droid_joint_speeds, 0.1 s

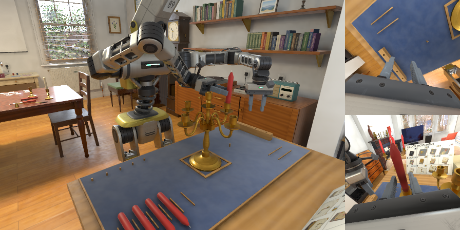R joints 115 -20 -114 108 -151 89 125, 404 182 1119, 92 34 -19, 35 -93 5, 32. L joints 98 71 -98 101 -88 88 -13, 425 377 1014, 0 0 -100, -67 -75 0, 43. Torso joints 464. Base. Camera 941 -453 1316, -78 52 -35, 56 83 -1

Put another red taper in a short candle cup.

[0.14, 0.28, 0.34, 0.47, 0.48, 0.06, -0.13, 0.71, -0.01, -0.02, 0.00, -0.02, 0.00, 0.00, 0.00, 0.61, 0.001, 0.000, 0.000, 0.00]
